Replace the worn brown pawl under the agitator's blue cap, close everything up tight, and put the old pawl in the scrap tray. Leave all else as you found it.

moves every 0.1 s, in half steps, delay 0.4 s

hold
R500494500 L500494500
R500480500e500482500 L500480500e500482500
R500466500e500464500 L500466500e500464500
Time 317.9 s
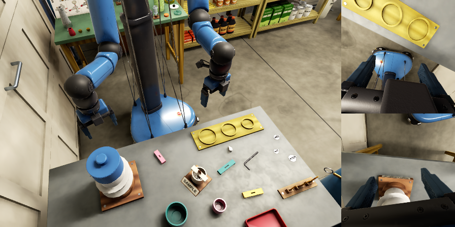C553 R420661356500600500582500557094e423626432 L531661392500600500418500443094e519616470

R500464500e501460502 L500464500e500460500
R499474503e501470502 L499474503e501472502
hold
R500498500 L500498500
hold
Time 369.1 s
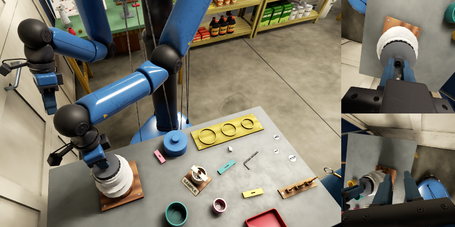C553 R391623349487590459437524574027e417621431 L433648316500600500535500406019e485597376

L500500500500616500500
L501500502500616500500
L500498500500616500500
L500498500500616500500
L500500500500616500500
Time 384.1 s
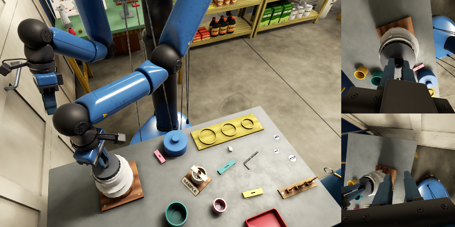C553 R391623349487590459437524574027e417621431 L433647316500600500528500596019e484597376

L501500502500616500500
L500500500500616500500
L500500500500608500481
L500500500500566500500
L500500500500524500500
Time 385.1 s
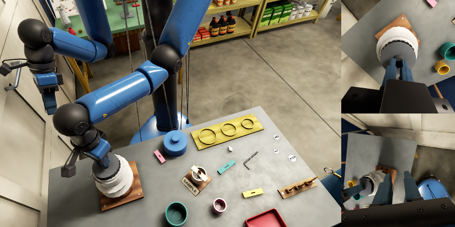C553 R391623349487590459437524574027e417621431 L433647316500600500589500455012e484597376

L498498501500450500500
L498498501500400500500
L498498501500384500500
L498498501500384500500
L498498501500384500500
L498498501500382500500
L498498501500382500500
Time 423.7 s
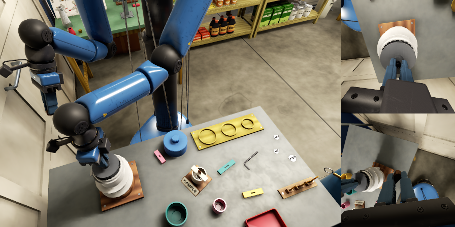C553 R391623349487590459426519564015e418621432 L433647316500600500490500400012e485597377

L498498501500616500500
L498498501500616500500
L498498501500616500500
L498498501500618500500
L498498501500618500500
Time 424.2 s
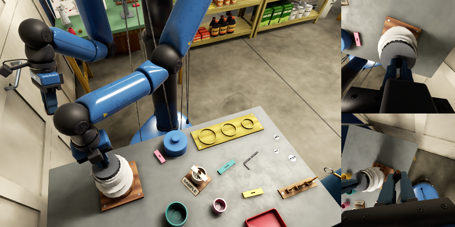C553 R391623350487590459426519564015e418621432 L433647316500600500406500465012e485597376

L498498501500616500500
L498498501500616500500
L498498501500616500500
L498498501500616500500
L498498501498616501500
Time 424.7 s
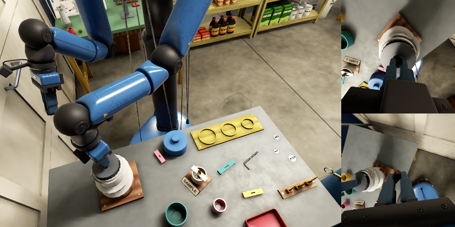C553 R391623349487590459426519564015e418621432 L433647316500600500427500569012e485597376

L498498501498616501500
L498498501500616500500
L498498501500616500500
L498498501500616500500
L498498501500616500500
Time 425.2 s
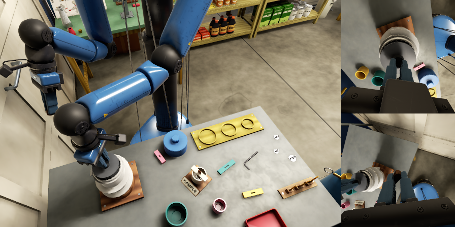C553 R391623349487590459426519564015e418621432 L433647316500600500530500595012e485597377

L499498503500616500500
L499498503500616500500
L499498503500608500510
L499498503500566500507
L499498503500524500500
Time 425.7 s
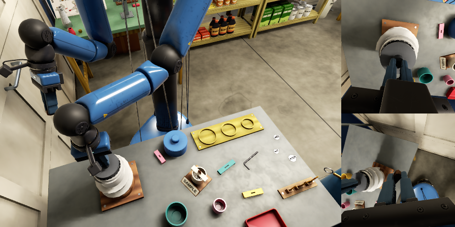C553 R391623349487590459426519564015e418621432 L433647316500600500599500515012e485597376

hold
hold
hold
L500500500500490500500
L502500499500450500500
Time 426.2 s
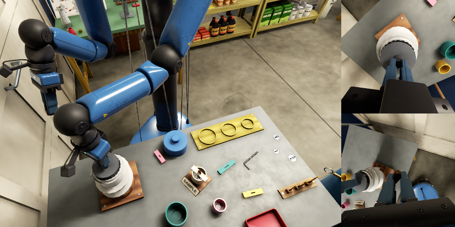C553 R391623349487590459426519564015e418621432 L433647316500600500588500453014e485597376

L502500499500406500500
L500500500500388500500
L500500500500384500500
L500498500500384500500
L500498500500384500500
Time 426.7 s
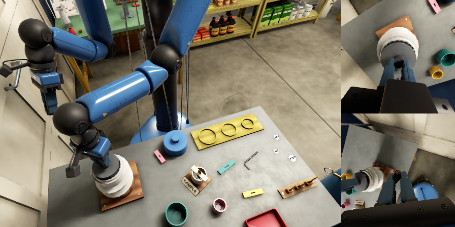C553 R391623350487590459426519564015e418621432 L433647316500600500598500479019e484597377

L500500500500384500500
L501500502500384500500
L501498502500384500500
L500500500500384500500
L500500500500384500500
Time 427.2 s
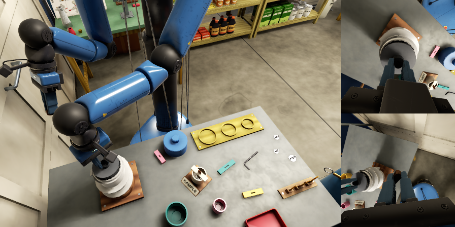C553 R391623350487590459426519564015e418621432 L433647316500600500562500578019e484597376

L500498500500384500500
L500498500500384500500
L500500500500384500500
L500500500498384501500
L500500500498384501500
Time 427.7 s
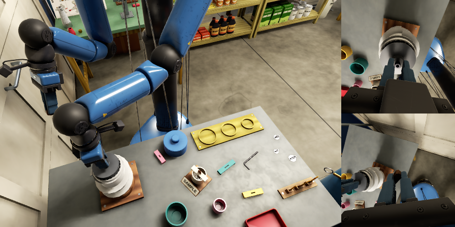C553 R391623350487590459426519564015e418621432 L433647316500600500457500590019e484597376

L501500502501384502500
L501500502501384502500
L500500500500384500500
L500498500500384500500
L500498500500384500500
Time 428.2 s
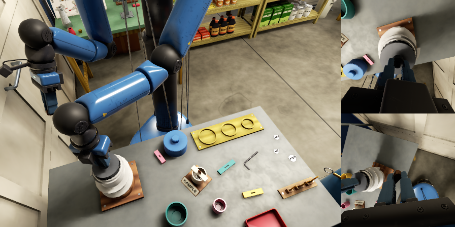C553 R391623350487590459426519564015e418621432 L433647316500600500400500501019e484597377

L500500500500384500500
L500500500500384500500
L500498500500384500500
L500498500498384501500
L500500500498392501481
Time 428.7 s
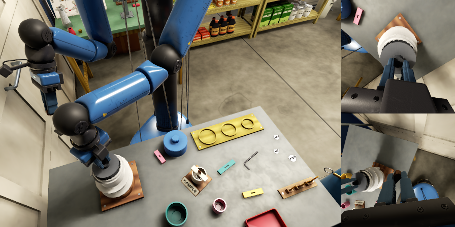C553 R391623350487590459426519564015e418621432 L433647316500600500455500411019e484597376

L501500502500432500500
hold
hold
hold
hold
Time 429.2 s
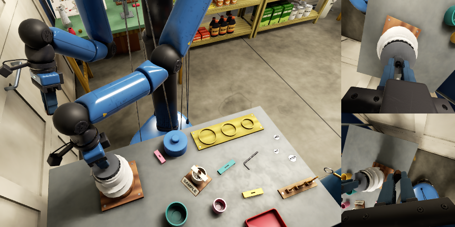C553 R391623350487590459426519564015e418621432 L433647316500600500554500416019e484597377

hold
hold
L498500501500548500500
L498500501500598500500
L498500501500614500500
L498500501500616500500
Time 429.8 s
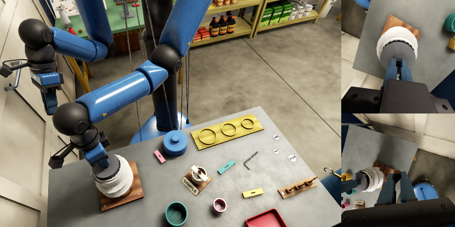C553 R391623349487590459426519564015e418621432 L433647316500600500557500418011e484597376

L498500501500616500500
L498500501500616500500
L498500501500618500500
L498500501500618500500
L498500501500616500500
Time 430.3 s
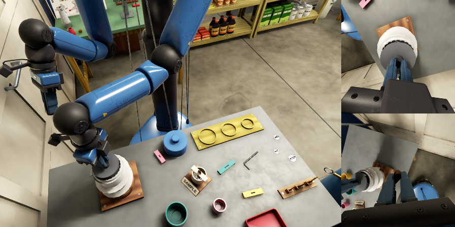C553 R391623350487590459426519564015e418621432 L433647316500600499469500405011e484597377

L498500501500616500500
L498500501499616498500
L498500501499616498500
L498500501500616500500
L498500501502616499500
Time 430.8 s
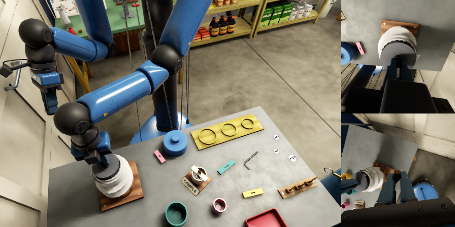C553 R391623350487590459426519564015e418621432 L433647316500600500401500487011e485597377

L498500501500616500500
L498500501500616500500
L498500501500616500500
L498500501500616500500
L498500501500616500500
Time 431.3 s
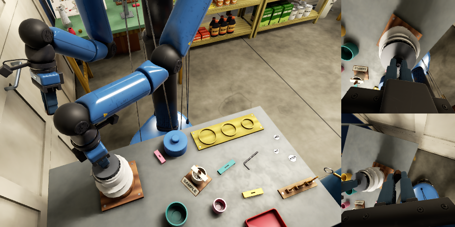C553 R391623350487590459426519564015e418621432 L433647316500600500444500583011e485597376

L498500501500616500500
L498500501500616500500
L498500501500616500500
L498500501500616500500
L498500501500616500500
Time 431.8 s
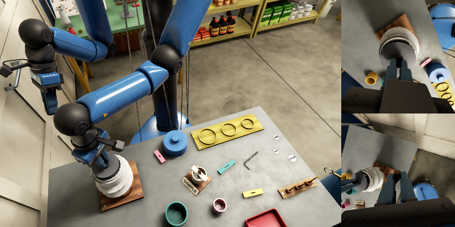C553 R391623350487590459426519564015e418621432 L433647316500600500550500587011e485597376

L498500501500616500500
L498500501500608500510
L498500501500568500508
hold
hold
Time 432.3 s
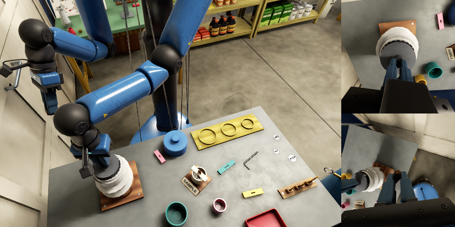C553 R391623350487590459426519564015e418621432 L433647316500600500600500493011e485597376

L500500500500492500500
L501500502500450500500
L501500502500406500500
L500498500500388500500
L500498500500384500500
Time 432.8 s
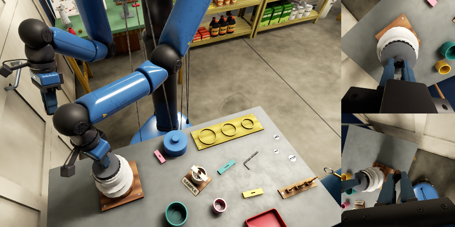C553 R391623350487590459426519564015e418621432 L433647316500600500589500455019e484597376

L500500500500384500500
L500500500500384500500
L500500500500384500500
L502500499500384500500
L503500501500384500500
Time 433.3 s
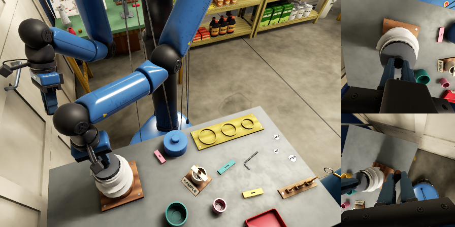C553 R391623350487590459426519564015e418621432 L433647316500600500590500544019e484597376

L501498502500384500500
L500498500500384500500
L500500500500384500500
L500500500500384500500
L500500500500384500500
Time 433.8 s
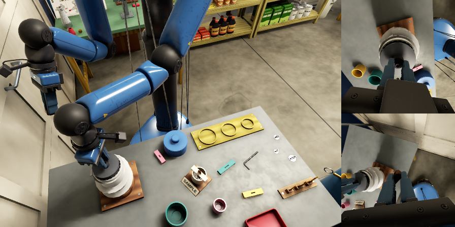C553 R391623350487590459426519564015e418621432 L433647316500600500500500600019e485597377

L500498500500384500500
L500498500500384500500
L500500500500384500500
L500500500498384501500
L500500500498384501500
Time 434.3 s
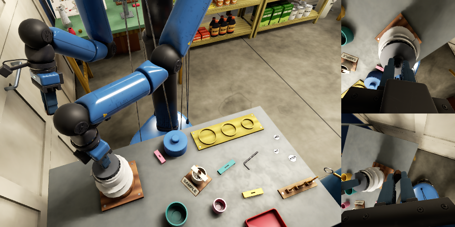C553 R391623350487590459426519564015e418621432 L433647316500600500410500545019e484597376

L501500502501384502500
L501498502501384502500
L500498500500384500500
L500500500500384500500
L500500500500384500500
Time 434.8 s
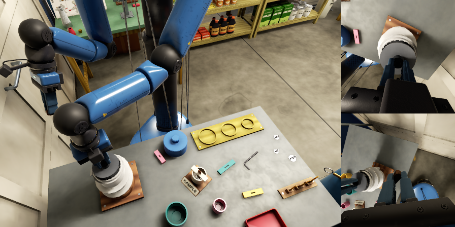C553 R391623350487590459426519564015e418621432 L433647316500600500421500439019e484597377

L500500500500384500500
L500500500500392500481
L500498500498434501500
L500498500498478501500
hold
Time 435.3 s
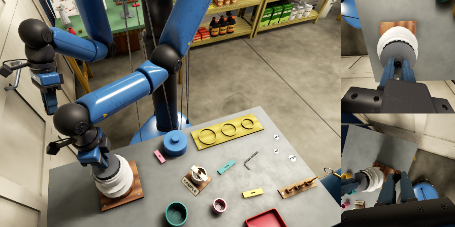C553 R391623350487590459426519564015e418621432 L433647316500600500520500402019e484597376

hold
hold
L499500503500550500500
L499500503502598499500
L501500502502614499500
L501500502500616500500
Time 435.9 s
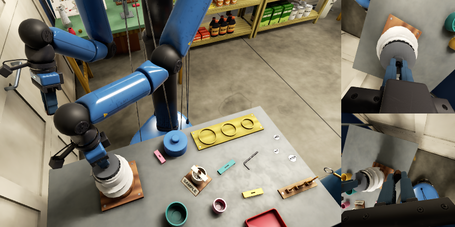C553 R391623349487590459426519564015e418621432 L433647316500600499557500418012e485597377

L501500502500616500500
L500500500500616500500
L500500500500616500500
L500500500500616500500
L500500500500616500500
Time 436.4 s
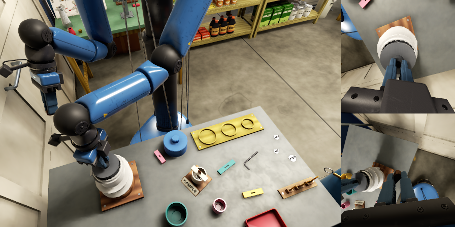C553 R391623349487590459426519564015e418621432 L433647316500600500468500405012e485597377

L498500501499616498500
L498500501499616498500
L498500501500616500500
L498500501500616500500
L498500501500616500500
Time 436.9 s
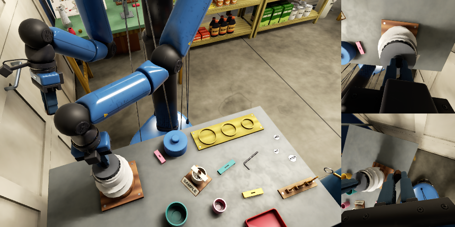C553 R391623350487590459426519564015e418621432 L433647316500600500401500486012e485597377

L498500501500616500500
L498500501500618500500
L498500501500618500500
L498500501500616500500
L498500501500616500500
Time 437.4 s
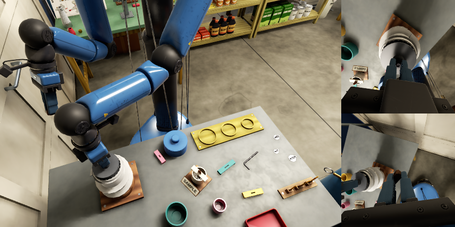C553 R391623350487590459426519564015e418621432 L433647316500600500444500583012e485597377

L496500502500616500500
L496500502499616498500
L496500502500616500500
L497500503500616500500
L499500503500616500500
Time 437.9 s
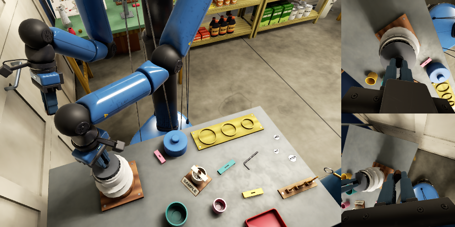C553 R391623349487590459426519564015e418621432 L433647316500600500550500587012e485597377

L499500503500616500500
L499500503500608500510
L499500503502568499507
hold
L499500503500502500500
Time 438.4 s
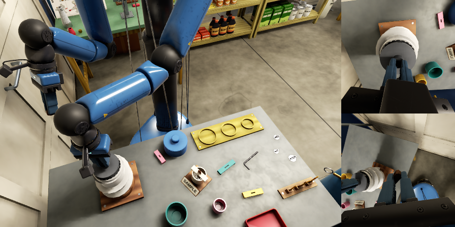C553 R391623349487590459426519564015e418621432 L433647316500600499600500493012e485597377

hold
hold
L500500500500492500500
L500500500500450500500
L500498500500406500500
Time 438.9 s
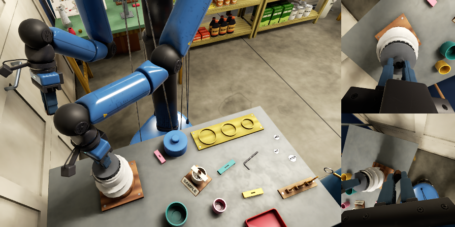C553 R391623350487590459426519564015e418621432 L433648316500600500589500454020e485597377

L500498500500388500500
L500500500500384500500
L500500500500384500500
L500498500500384500500
L500498500498384501500
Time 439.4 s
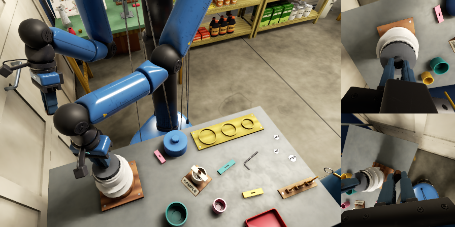C553 R391623350487590459426519564015e418621432 L433648316500600500600500501019e484597377

L500500500498384501500
L501500502501384502500
L501500502501384502500
L500500500500384500500
L500500500500384500500
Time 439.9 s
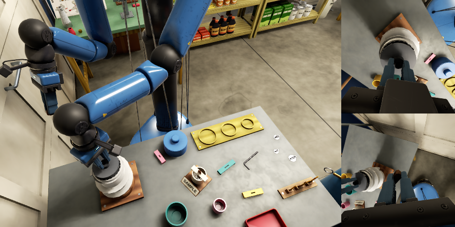C553 R391623350487590459426519564015e418621432 L433648316500600499543500590019e484597377

L500500500500384500500
L500500500500384500500
L500498500501384502500
L500498500501384502500
L503500501500384500500
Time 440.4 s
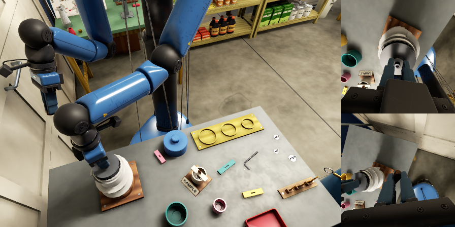C553 R391623350487590459426519564015e418621432 L433648316500600499438500579019e485597377

L501500502500384500500
L500500500500384500500
L500498500500384500500
L500498500500384500500
L500500500498384501500
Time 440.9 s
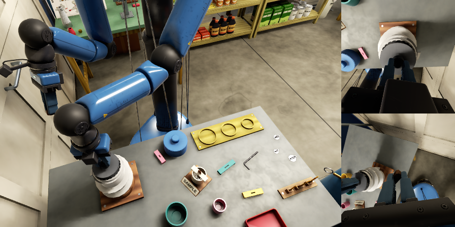C553 R391623350487590459426519564015e418621432 L433648316500600500402500479019e485597377

L500500500498384501500
L500500500500384500500
L500498500501384502500
L500498500500392500481
L501500502500432500500
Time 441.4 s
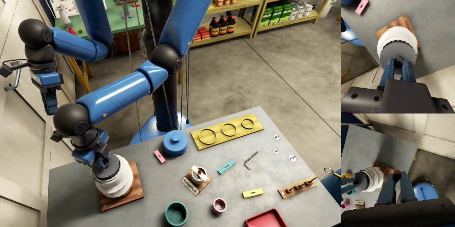C553 R391623350487590459426519564015e418621432 L433648316500600500475500403019e484597377

hold
hold
L499500503500500500500
hold
hold
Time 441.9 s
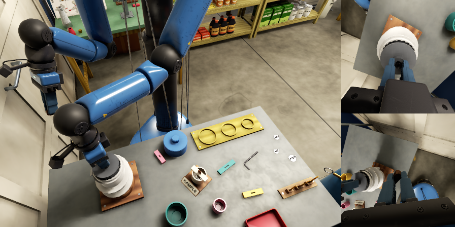C553 R391623349487590459426519564015e418621432 L433648316500600500557500418013e484597376

hold
L499500503500550500500
L499500503500600500500
L499500503500616500500
L501500502500618500500
L500500500500618500500
L500500500499616498500
